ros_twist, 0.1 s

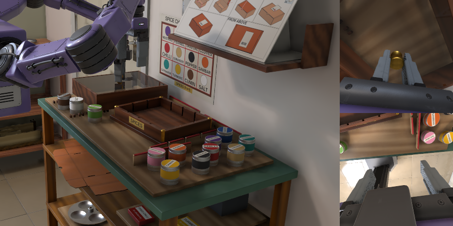R 381 -308 1143, 0 0 -100, 0 -100 0, 94. L 597 100 951, 0 -1 -100, 77 64 0, 27. Base. Camera -349 -1414 1466, 59 73 -35, 79 -61 5

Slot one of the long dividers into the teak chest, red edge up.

right_twist: {linear: {x: 0.000, y: 0.000, z: 0.000}, angular: {x: 0.00, y: 0.00, z: 0.00}}
right_gripper: {position: 0.094}
left_twist: {linear: {x: -0.007, y: -0.006, z: -0.035}, angular: {x: 0.02, y: -0.03, z: 0.04}}
left_gripper: {position: 0.015}
cmd_vel: {linear: {x: 0.000, y: 0.000}, angular: {z: 0.00}}
